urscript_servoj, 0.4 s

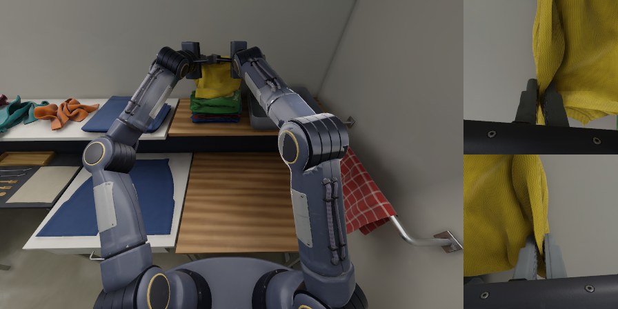R joints -34 49 -24 43 -14 21 -73, 782 0 1377, 94 21 -25, 26 0 97, 8. L joints 14 61 90 52 -110 48 -63, 782 117 1376, 94 -24 -24, -25 0 -97, 8. Torso joints 593. Base. Head 0 47. Camera 55 1 1606, 68 0 -73, 0 -100 0
servoj([-0.6009, 0.8609, -0.4135, 0.7511, -0.2501, 0.3739, -1.2810]) # right
rq_move(237) # right
servoj([0.2394, 1.0617, 1.5760, 0.9020, -1.9252, 0.8436, -1.1024]) # left
rq_move(238) # left
set_torso([0.593])
set_base([0.000, 0.000, 0.0000])
set_head([0.0019, 0.8215])

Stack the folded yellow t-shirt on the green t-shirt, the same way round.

servoj([-0.6569, 0.7969, -0.4527, 0.9127, -0.2636, 0.3489, -1.2389]) # right
rq_move(238) # right
servoj([0.3127, 1.0567, 1.6023, 1.0405, -1.9332, 0.9208, -1.0203]) # left
rq_move(244) # left
set_torso([0.594])
